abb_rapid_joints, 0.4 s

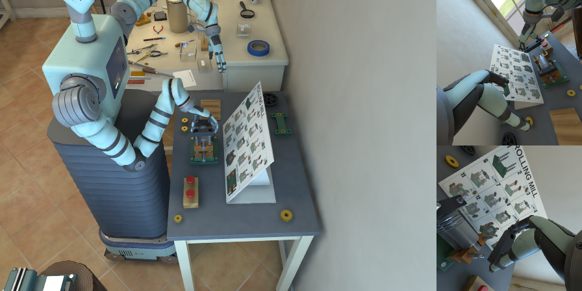R joints 19 -3 -41 121 28 -143 79, 367 -43 200, 4 -27 -96, 100 8 2, 73, tips 12 -4 105, 17 82 106, 3 80 105. L joints 61 88 -59 123 117 -55 0, 401 230 310, 0 0 -100, -49 87 0, 81, tips 13 11 103, 18 -89 104, 3 -89 106. Torso joints 340. Base. Camera 466 -918 1113, -3 66 -75, 100 5 0
T_ROB_R: MoveAbsJ [18.8,-2.6,-41.5,120.9,28.0,-143.4,78.9], vmax, fine, tool0;
T_ROB_R: g_MoveTo 72.8;
T_ROB_R: Set_thumb [12.4,-4.3,105.1];
T_ROB_R: Set_index [17.3,81.9,106.4];
T_ROB_R: Set_middle [3.0,80.3,105.4];
T_ROB_L: MoveAbsJ [61.1,87.7,-59.1,122.5,117.0,-55.3,-0.2], vmax, fine, tool0;
T_ROB_L: g_MoveTo 80.6;
T_ROB_L: Set_thumb [12.6,10.6,102.9];
T_ROB_L: Set_index [17.6,-89.4,104.1];
T_ROB_L: Set_middle [3.5,-89.5,105.6];
Set_torso [339.9];
Set_base [0.0,0.0,0.0];

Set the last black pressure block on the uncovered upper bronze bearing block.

T_ROB_R: MoveAbsJ [20.6,-1.8,-43.8,118.2,32.3,-145.4,85.3], vmax, fine, tool0;
T_ROB_R: g_MoveTo 57.9;
T_ROB_R: Set_thumb [12.0,22.6,107.1];
T_ROB_R: Set_index [17.5,66.1,108.2];
T_ROB_R: Set_middle [3.2,68.1,104.5];
T_ROB_L: MoveAbsJ [61.0,87.7,-59.1,122.6,117.0,-55.2,-0.2], vmax, fine, tool0;
T_ROB_L: Set_thumb [12.6,10.8,102.9];
T_ROB_L: Set_index [17.9,-88.8,104.0];
T_ROB_L: Set_middle [3.5,-89.6,105.6];
